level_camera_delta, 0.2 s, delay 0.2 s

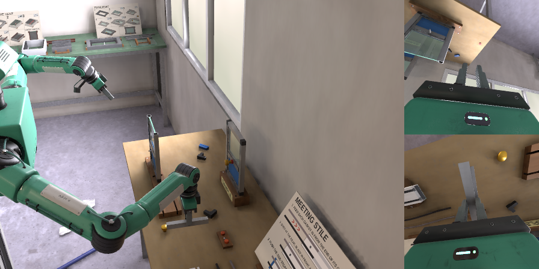R -62 1112 1287, 0 100 0, -21 0 98, 19. L -450 883 1911, 47 84 27, -49 0 87, 21. Base. Camera 1253, 0 50 87, 100 1 0

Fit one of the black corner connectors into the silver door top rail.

R499500499500500500481 L499499498 B506508488
